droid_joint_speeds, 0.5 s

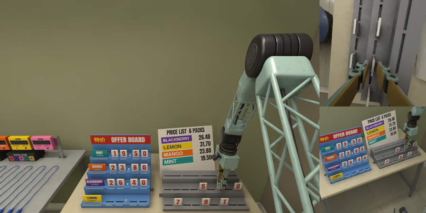R joints 13 44 109 0 27 -103, 751 -167 110, 0 0 -100, 100 0 0, 24. Torso joints 167. Base. Camera 73 210 857, 94 0 -34, 0 -100 0

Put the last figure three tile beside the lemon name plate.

[0.00, 0.00, 0.00, 0.00, 0.00, 0.00, 1.00, 0.000, 0.000, 0.000, 0.000]
